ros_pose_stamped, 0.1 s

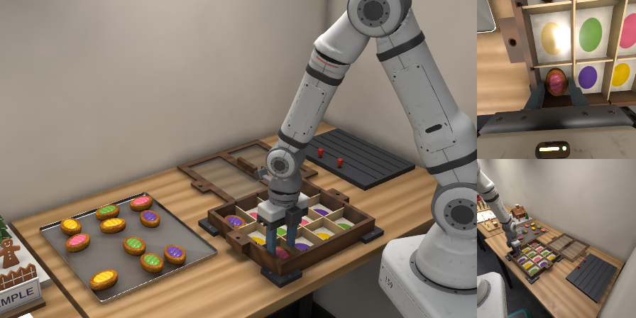R 338 -234 46, 0 0 -100, -93 -37 0, 47. Base. Camera 763 860 869, -25 -85 -46, -96 28 1
pose: {position: {x: 0.3380, y: -0.2342, z: 0.0460}, orientation: {x: 0.828, y: -0.560, z: 0.001, w: 0.001}}
gripper: {position: 0.0468}
base: {forward: 0.0000, left: 0.0000, turn_left: 0.000}

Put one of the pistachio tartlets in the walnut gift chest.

pose: {position: {x: 0.3392, y: -0.2343, z: 0.0643}, orientation: {x: 0.830, y: -0.558, z: 0.001, w: 0.001}}
